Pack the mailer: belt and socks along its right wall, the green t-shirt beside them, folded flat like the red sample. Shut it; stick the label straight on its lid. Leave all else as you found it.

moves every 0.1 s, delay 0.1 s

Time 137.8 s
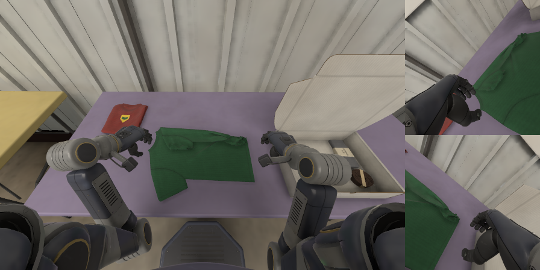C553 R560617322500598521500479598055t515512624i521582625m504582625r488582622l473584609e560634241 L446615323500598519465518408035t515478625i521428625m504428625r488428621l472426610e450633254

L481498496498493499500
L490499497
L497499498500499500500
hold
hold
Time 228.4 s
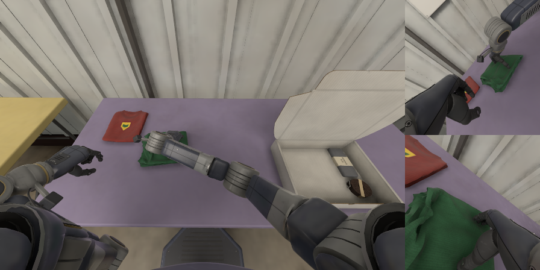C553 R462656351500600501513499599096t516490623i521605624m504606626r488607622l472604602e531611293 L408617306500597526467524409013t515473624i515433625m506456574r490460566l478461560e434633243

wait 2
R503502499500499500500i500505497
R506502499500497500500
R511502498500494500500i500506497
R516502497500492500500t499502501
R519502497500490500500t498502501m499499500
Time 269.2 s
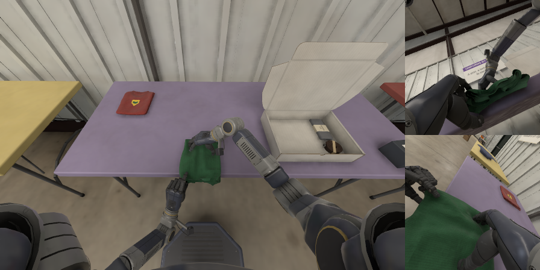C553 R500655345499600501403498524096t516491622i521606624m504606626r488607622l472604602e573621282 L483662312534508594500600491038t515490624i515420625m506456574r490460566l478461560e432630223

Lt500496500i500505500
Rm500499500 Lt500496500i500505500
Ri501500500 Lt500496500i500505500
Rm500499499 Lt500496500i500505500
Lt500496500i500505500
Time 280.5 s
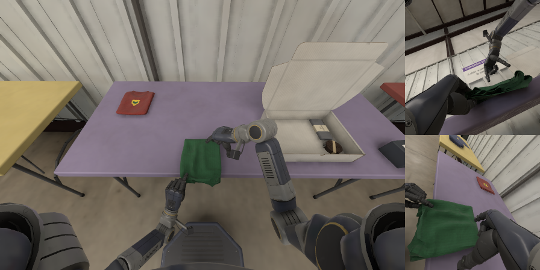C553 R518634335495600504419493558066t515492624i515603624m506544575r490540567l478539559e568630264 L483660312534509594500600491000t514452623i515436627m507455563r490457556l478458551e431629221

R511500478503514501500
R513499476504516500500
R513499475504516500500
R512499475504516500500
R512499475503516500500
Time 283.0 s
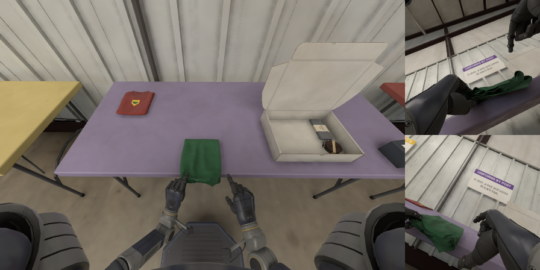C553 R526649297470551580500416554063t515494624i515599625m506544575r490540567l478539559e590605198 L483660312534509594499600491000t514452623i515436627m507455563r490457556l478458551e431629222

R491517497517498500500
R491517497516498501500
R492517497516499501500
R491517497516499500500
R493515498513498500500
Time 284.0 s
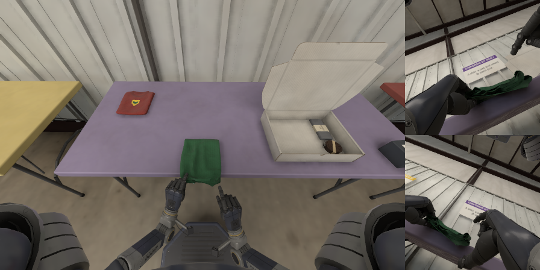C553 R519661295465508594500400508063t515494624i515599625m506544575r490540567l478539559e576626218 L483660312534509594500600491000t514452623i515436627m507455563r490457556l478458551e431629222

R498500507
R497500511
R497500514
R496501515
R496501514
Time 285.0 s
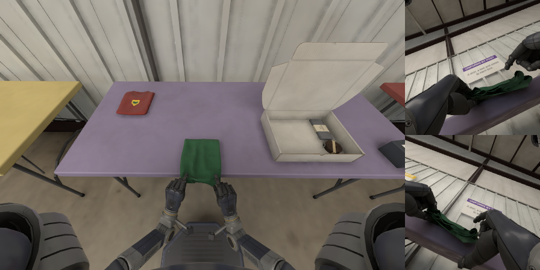C553 R516662309465509593500400509063t515494624i515599625m506544575r490540567l478539559e572629223 L483660312534509594500600491000t514452623i515436627m507455563r490457556l478458551e431629222

R498500508
hold
hold
hold
Rt500507500i500494500
R499499500
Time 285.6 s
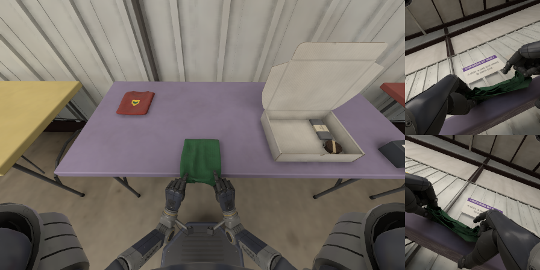C553 R515662312465509593500400509063t515494624i515599625m506544575r490540567l478539559e570630225 L483660312534509594500600491000t514452623i515436627m507455563r490457556l478458551e431629222

Rt500506500i500494500
Rt499506500i499494500
Rt499507500i499494500
Rt500507500i500494500
Rt500506500i500494500
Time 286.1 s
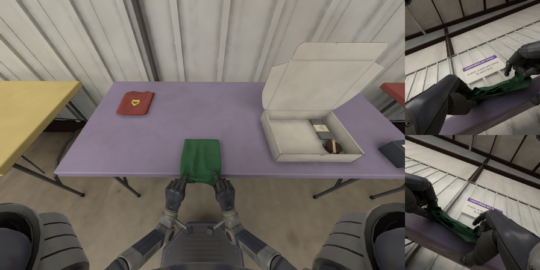C553 R514662313465509593500400509047t515504624i515589625m506544575r490540567l478539559e570630225 L483660312534509594500600491000t514452623i515436627m507455563r490457556l478458551e431629222

Rt500505500i500494500
Rt500505500i500494500
Rt500505500i500495500
Ri500495500
Rt500504500i500495500
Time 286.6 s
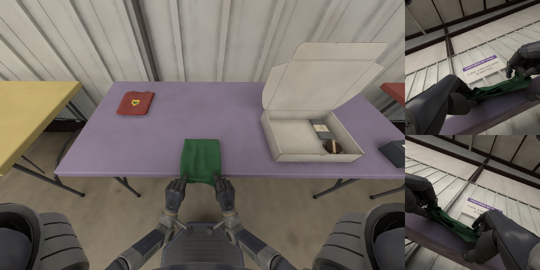C553 R514662313465509593500400509035t515512624i515580625m506544575r490540567l478539559e570630225 L483660312534509594500600491000t514452623i515436627m507455563r490457556l478458551e431629222

Rt500503500i500495500
Rt500504500i500495500
Rt500504500i500495500
Rt500504500i500495500
Rt500504500i500495500
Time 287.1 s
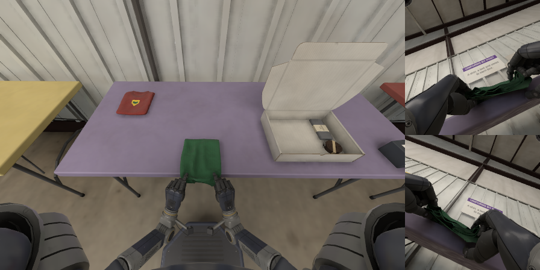C553 R514662313465509593500400509026t515517624i515574625m506543574r490540567l478539559e570630225 L483660312534509594500600491000t514452623i515436627m507455563r490457556l478458551e431629222

Rt500504500i500495500
Rt500504500i500495500
Rt500504500i500495500
Rt500504500i500495500
Rt500504500i500495500
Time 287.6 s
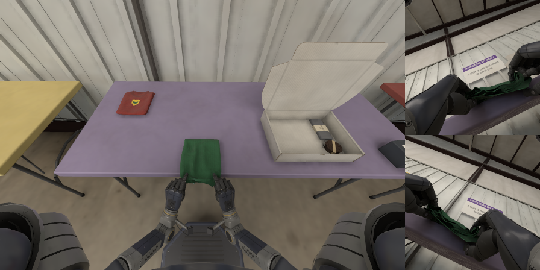C553 R514662313465509593500400509017t515523624i515567626m506543574r490540567l478539559e570630225 L483660312534509594500600491000t514452623i515436627m507455563r490457556l478458551e431629222

Rt500504500i500494500
Rt500504500i500494500
Rt500504500i501493499
Rt500504500i501492499
Rt500504500i501492499
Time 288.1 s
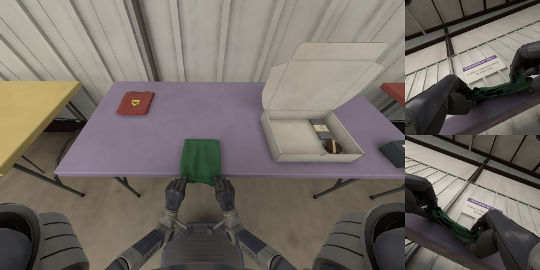C553 R514662313465509593500400509009t515529624i515562626m506543574r490540567l478539559e570630225 L483660312534509594500600491000t514452623i515436627m507455563r490457556l478458551e431629222

Rt500504500i501494499
Rt500504500i500498499
Rt500504500
Rt500505500
hold
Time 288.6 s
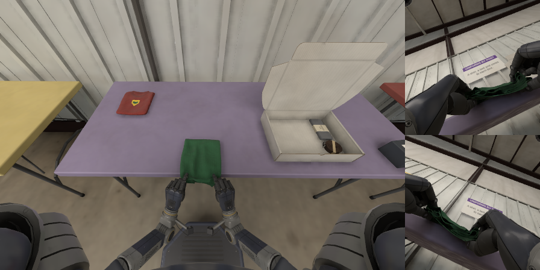C553 R514662312465508593500400509003t515534624i515561626m506544575r490540567l478539559e570630225 L483660312534509594500600491000t514452623i515436627m507455563r490457556l478458551e431629222

Rt500505500
Rt500505500
Rt500505500
Rt500506500
Rt500507499
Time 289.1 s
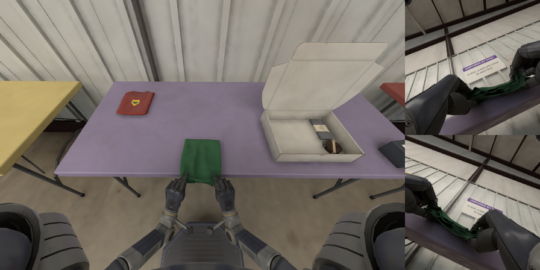C553 R514662313465509593500400509000t515539625i515562626m506544575r490540567l478539559e570630225 L483660312534509594500600491000t514452623i515436627m507455563r490457556l478458551e431629222

hold
Ri501495499
Rt501516493i503479493m500500498r500500498l501500499
Rt503531484i506465484m500500497r500500497l501500497
Rt505539475i509456474
Rt505538476i509457475m500500497r500500497
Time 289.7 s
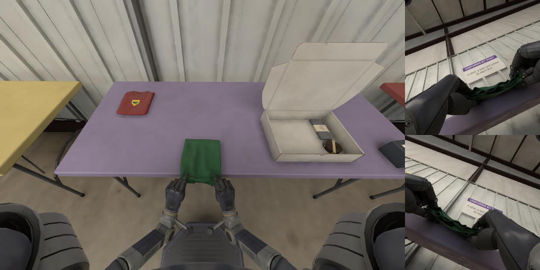C553 R514662313465508593500400509000t516544624i515563627m506544573r490540565l479539558e570630225 L483660312534509594500600491000t514452623i515436627m507455563r490457556l478458551e431629222

Rm500500497r500500497l501500498
R500500499m500500497l501501498
R500499499m500500497r500500497l500501498
R501499500500501499500m500500497r500500497l500500498
R500499500m500500497l500500498
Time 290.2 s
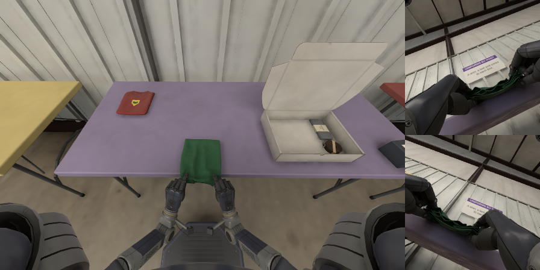C553 R514661313465508593500400509000t516546624i515563626m506544569r490540561l479540554e570630225 L483660312534509594500600491000t514452623i515436627m507455563r490457556l478458551e431629222

R500499499500500500500m500500497r500501497l500501498
R500499499m500500497l500501498
R500499500m500500497
R500499500r500501499l500501499
R500498500t505536477m500501498
Rr500501499
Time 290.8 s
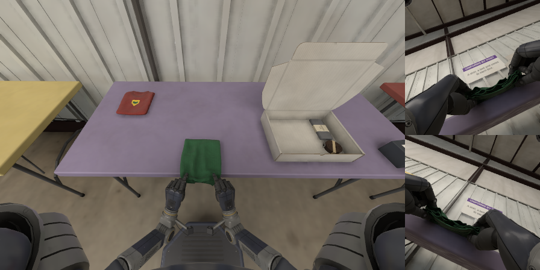C553 R514661313465508593500400509000t516546623i515563626m506544564r490541557l478541552e570630225 L483660312534509594500600491000t514452623i515436627m507455563r490457556l478458551e431629222

Rr500501499
R500499499
R500498499r499501499
hold
hold
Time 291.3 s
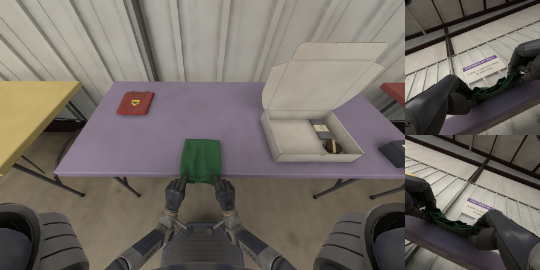C553 R514660313465509593500400509000t516546623i515563626m506545563r490542556l478542551e571630224 L483660312534509594500600491000t514452623i515436627m507455563r490457556l478458551e431629222

R500499500
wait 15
Re495500496
R501498500500501500500 L500499500
R501494501499501500500 L500495501498500500500
R500490502497500500500 L500489502496500500500
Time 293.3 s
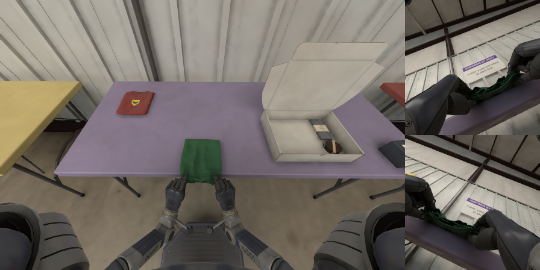C553 R515659313466509594500400509000t516546623i515563626m506545563r489543556l478542551e569630223 L483660312534509594500600491000t514452623i515436627m507455563r490457556l478458551e431629222

R500484503495500500500 L500483504495499500500e487493489
R500478504493500500500e508491480 L500479505494499499500
R500476505492500500500 L500477506493500499500
R500476506493500500500 L500476506492500500500
R500477507493500500500 L500477507492500500500
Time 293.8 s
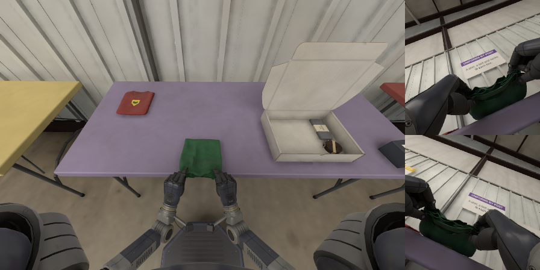C553 R515649315466520592500402521000t516546623i515563626m506545563r489543556l478542551e573626215 L483650315533520592500598479000t514452623i515436627m507455563r490457556l478458551e425625216

R501478508493500500500 L500477509493500500500
R501478510493500500500 L500478510493500500500
R501478511493500500500 L500478510493500500500
R500479510493500500500 L499478510493500500500
R500479510493500500500 L500479510493500500500
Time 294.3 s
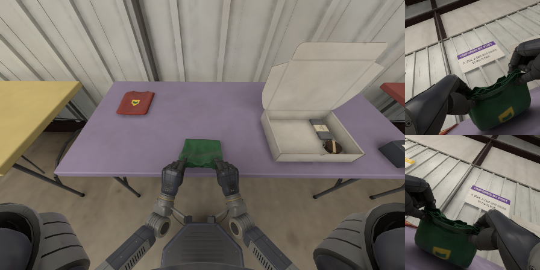C553 R515638321466533588499406534000t516546623i515563626m506545563r489543556l478542551e575622209 L483638321533533588500594465000t514452623i515436627m507455563r490457556l478458551e422621209

R500478510493500500500 L500479511493500500500
R500478510493500501500 L500478511493500500500
R501479510493501500500 L500478510493500500500
R501479511493501500500 L500478510493500500500
R500478510493500500500 L500478511494500500500
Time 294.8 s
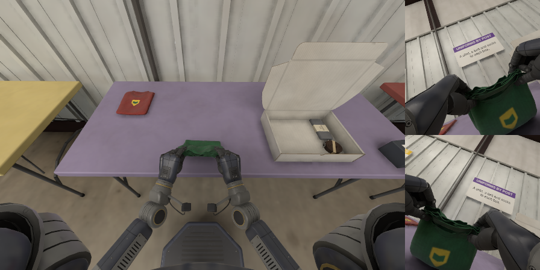C553 R515627327467545583500412547000t516546624i515563626m506545563r489543556l478542551e571621205 L483627327533545583500588452000t514452623i515436627m507455563r490457556l478458551e426620206

R500478510494500500500 L500479510494500500500
R500479510494500500500 L500479510494500500500
R500479509494499500500 L500479510494500500500
R500479509495499500500 L501479509494500500500
R500479510495500501500 L500479509494500500500
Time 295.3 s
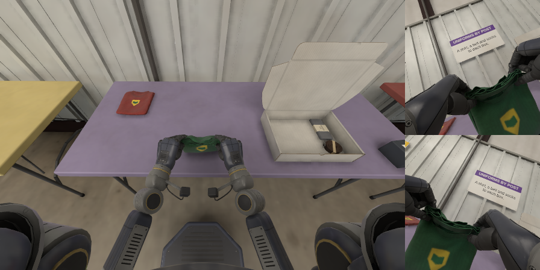C553 R514615332466554577499418558000t516545624i515563626m506545563r489543556l478542551e555623205 L483616332534555577501581442000t514452623i515436627m507455563r490457556l478458551e443623205

R501479510494500501500 L499479510494500499500
R501479510494500500500e470505521 L499479511494500499500
R501482509495500500500e485508522 L499482509495500500500
R501487507496500500500e494507519 L499487507496500500500
R501492503e498504511 L500492503
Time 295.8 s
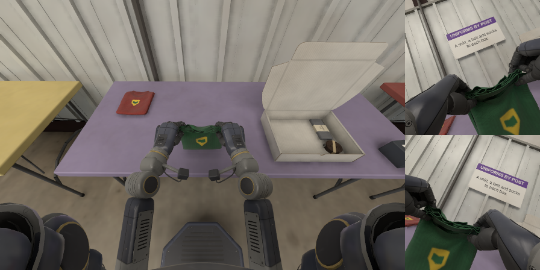C553 R515605337466562571500425566000t516545624i515563626m506545563r489543556l478542551e536625213 L483605337533562571501575434000t514452623i515436627m507455563r490457556l478458551e462627214

Re500502503
hold
hold
hold
hold
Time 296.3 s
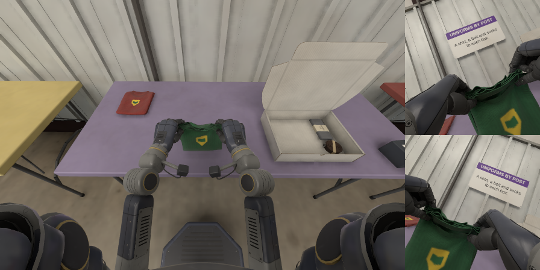C553 R515604338466563570499425566000t516545624i515563626m506545563r489543556l478542551e536626216 L483604338534563570501574433000t514452623i515436627m507455563r490457556l478458551e462628217

hold
R500496499e500496500 L500496499e499497500
R500489499e500490500 L500489499e499490500
R500482499e500483500 L500482499e500483500
R500476499e499480502 L500476499e500481502
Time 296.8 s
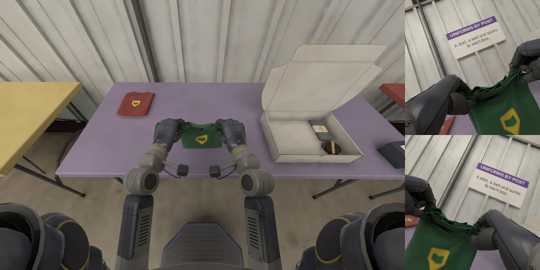C553 R515604338466563570499425566000t516545624i515563626m506545563r489543556l478542551e536627216 L483604338534563570501574433000t514452623i515436627m507455563r490457556l478458551e462630217

R500473499e499480503 L500473499e499481504
R500475499e499480502 L500475499e499481503
R500479499e500480500 L500479499e500480500
R500481499e501480499 L500481499e501480499
R500481499e500480499 L500481499e500480499
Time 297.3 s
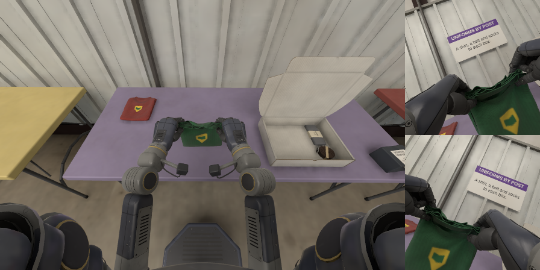C553 R515602338466563570499425567000t516545624i515563626m506545563r489543556l478542551e535628217 L483602338534563570501574433000t514452623i515436627m507455563r490457556l478458551e462630218

R500480499e500480499 L500480499e500480500
R500483499e501479497 L500483499e501479497
R500491499e501484496 L500491499e501483496
Re501493497
hold
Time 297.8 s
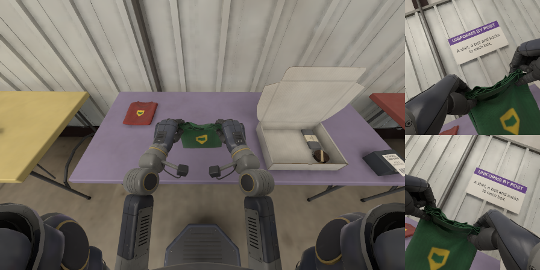C553 R514604338466563570499425567000t516545624i515563626m506545563r489543556l478542551e536627216 L482604338534563570501574433000t514452623i515436627m507455563r490457556l478458551e462629217

R501499499
hold
hold
hold
Re503501501
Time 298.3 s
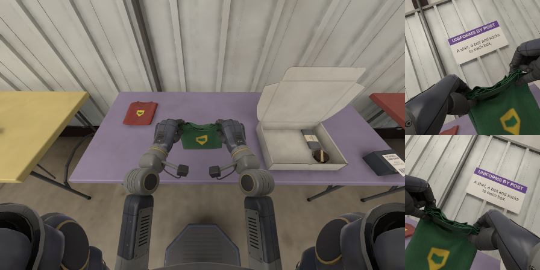C553 R515604338466563570499425567000t516545624i515563626m506545563r489543556l478542551e536626216 L483604338534563570501574433000t514452623i515436627m507455563r490457556l478458551e462628217

R500499499e507503501
Re505502501 L500499499
hold
hold
hold
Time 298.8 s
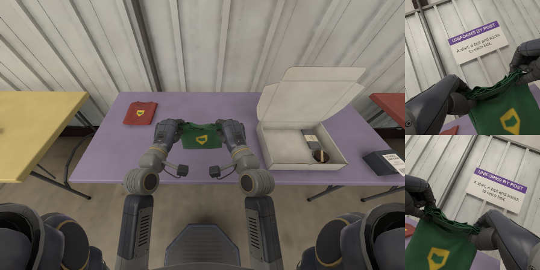C553 R515604338466563570499425566000t516545624i515563626m506545563r489543556l478542551e538627216 L482604338534563570501574433000t514452623i515436627m507455563r490457556l478458551e462628217

B500497500
B500491500
B501482500
B501474500
B501467500
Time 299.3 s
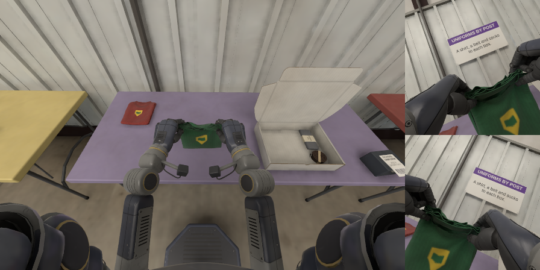C553 R515604338466563570499425566000t516545624i515563626m506545563r489543556l478542551e538627216 L483604338534563570501574433000t514452623i515436627m507455563r490457556l478458551e462629217

B502461500
B502454500
B502449499
B502444499
B502440500
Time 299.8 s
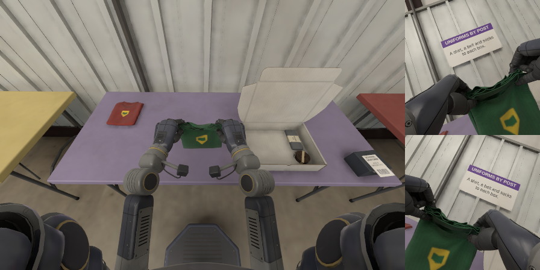C553 R515604338466563570499425566000t516545624i515563626m506545563r489543556l478542551e535627216 L483604338534563570501574433000t514452623i515436627m507455563r490457556l478458551e460628217

B502436500
B503434500
B503432499
B502431499
B502431500
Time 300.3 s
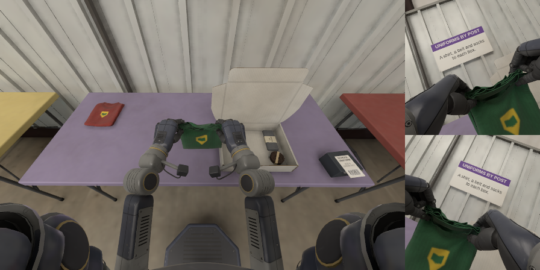C553 R515604338466563570499425567000t516545624i515563626m506545563r489543556l478542551e534627216 L483604338534563570501574433000t514452623i515436627m507455563r490457556l478458551e458628217

B503433500
B503435500
B502438500
B502442500
B502446499
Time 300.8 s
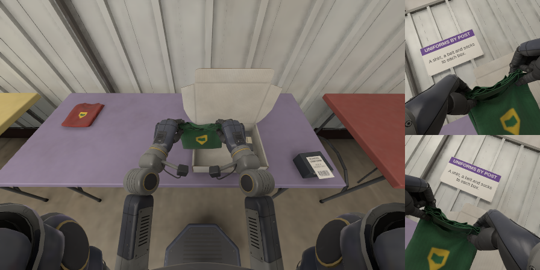C553 R514604338466563570500425567000t516545624i515563626m506545563r489543556l478542551e534627216 L482604338534563570501574433000t514452623i515436627m507455563r490457556l478458551e458628217

B502451499
B501457500
B501464500
B501471500
B501479500
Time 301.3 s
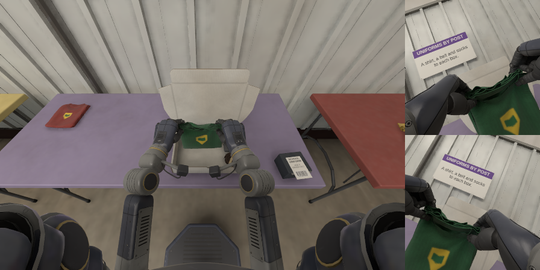C553 R514604338466563570500425566000t516545624i515563626m506545563r489543556l478542551e535627216 L482604338534563570501574433000t514452623i515436627m507455563r490457556l478458551e460628217

B501486500
hold
hold
hold
hold
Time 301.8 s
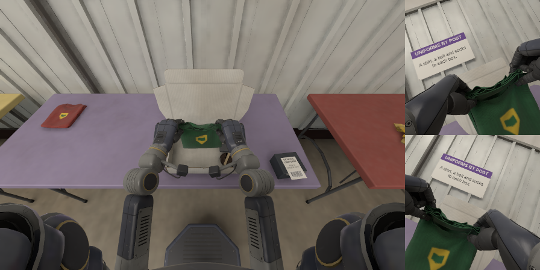C553 R514604338466563570499425567000t516545624i515563626m506545563r489543556l478542551e537627216 L482604338534563570501574433000t514452623i515436627m507455563r490457556l478458551e462628217

hold
hold
hold
hold
hold
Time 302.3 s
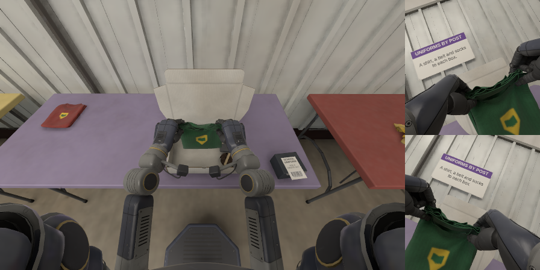C553 R515604338466563570499425566000t516545624i515563626m506545563r489543556l478542551e537627216 L482604338534563570501574433000t514452623i515436627m507455563r490457556l478458551e462629217

hold
hold
hold
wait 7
R499503498498500500500 L499502498498500500500
R498506497495500500500 L498506497496500500500
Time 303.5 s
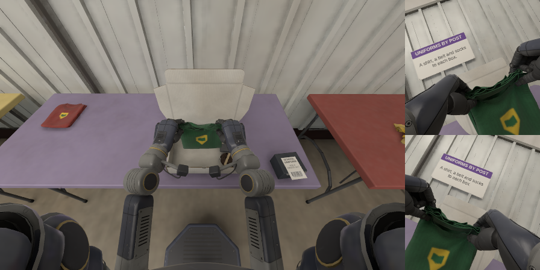C553 R515604338466563570499425566000t516545624i515563626m506545563r489543556l478542551e538627216 L482604338534563570501574433000t514452623i515436627m507455563r490457556l478458551e462629217

R498509497493500500500 L498509496493500500500
R498512497491500500500 L497512496491500500500
R497514496490500500500e499501504 L496513496490500500500
R496514496490500500500e505504506 L496513495490500501500
R497514496490499500500 L497513495490500501500
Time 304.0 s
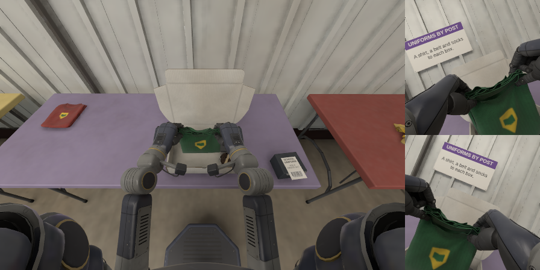C553 R513610336466572561500436576000t516545624i515563626m506545563r489543556l478542551e535627217 L481610336534572561501564423000t514452623i515436627m507455563r490457556l478458551e463629218

R498514497490499500500 L497514496490500500500
R498515497491500500500 L498515497490500500500
R498516498491500500500 L498517498491500500500
R498517498491500500500 L498518498492500500500
R500519499492500500500 L499518499492500500500
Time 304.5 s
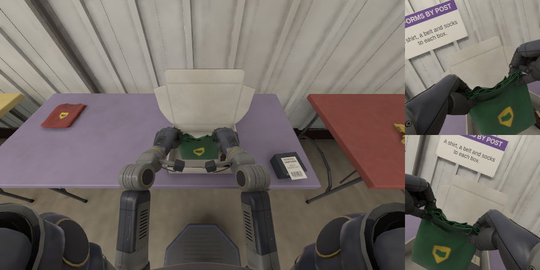C553 R512619335465582546499451587000t516545624i515562626m506545563r489543556l478542551e537628221 L480619334534582546501549413000t514452623i515436627m507455563r490457556l478458551e462630221

R500520500492500500500 L500519500492500500500
R500519500492500500500 L500519500493500501500
R500515500494500500500 L500516500494500501500
R500511499496500500500 L500511499495500500500
R501506499 L500505499
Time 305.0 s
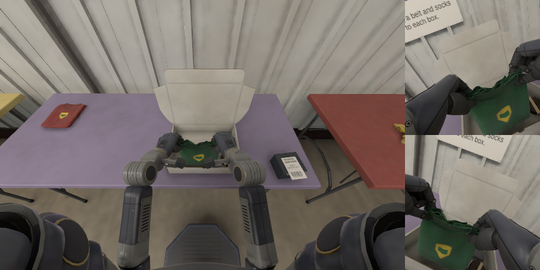C553 R511630334466588534499464593000t516545624i516562626m506545563r489543556l478542551e538630224 L479630334533588534501536407000t513452623i515436627m507455563r490457556l478458551e460631224

hold
hold
R500499499
hold
hold
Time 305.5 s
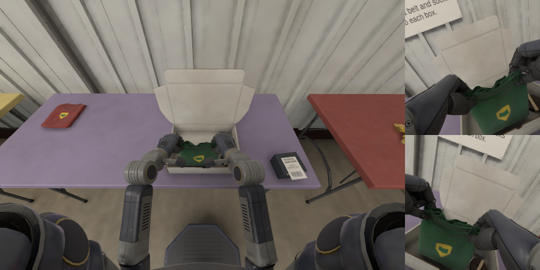C553 R511631335466588532499465594000t516545624i516562626m506545563r489543556l478542551e538630224 L479631334534588532501534406000t513452623i515436627m507455563r490457556l478458551e460631224

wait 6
R500503499499500500500e497499500 L500504499
R499508501 L499508501499500500500
R498511505498500500500 L499511504
R498512508497499500500 L499512508498500500500
R500512512497499500500 L500512512497500500500
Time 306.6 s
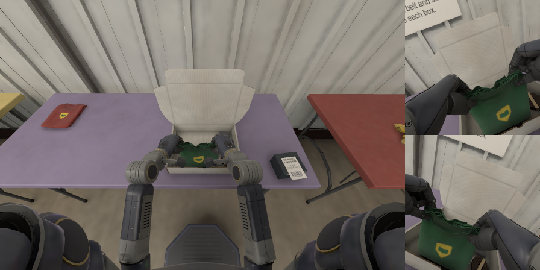C553 R511634335466589531499467594000t516545624i516562626m506545563r489543556l478542551e538630225 L479634335534589532501533406000t513452623i515436627m507455563r490457556l478458551e460631224

R499510515497500501500 L500511515496500500500
R500509516497500500500 L500510516496500500500
R501510515496500500500 L500509516497500500500
R501511515496500500500e556499539 L500509515497500500500
R500510515496500500500 L501509515496500500500
